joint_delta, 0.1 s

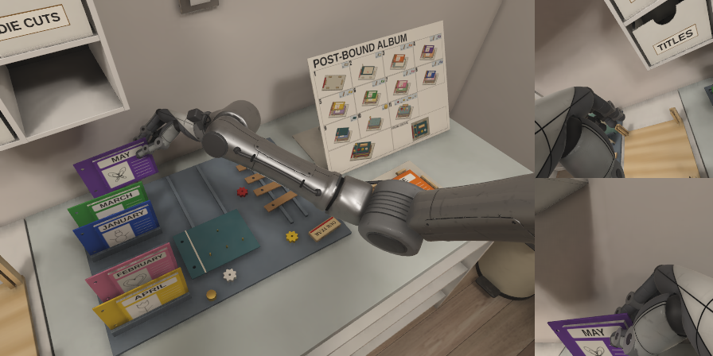R joints 33 13 -6 75 33 -37 49, 841 -185 933, 40 75 -53, 90 -41 10, 0, tips 17 41 134, 26 57 136, 6 57 135, -12 56 131. L joints 64 64 -48 117 59 -85 63, 674 251 1166, 0 0 -100, -100 0 0, 104, tips 9 10 133, 25 -112 135, 7 -113 135, -11 -113 131. Torso joints 788. Base. Camera 280 118 1473, 40 -54 -74, -81 -59 0

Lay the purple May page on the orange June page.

R486530509554520461509500t506541477i493473486m500490495r500495498 L500500500500499500500500 B500500500
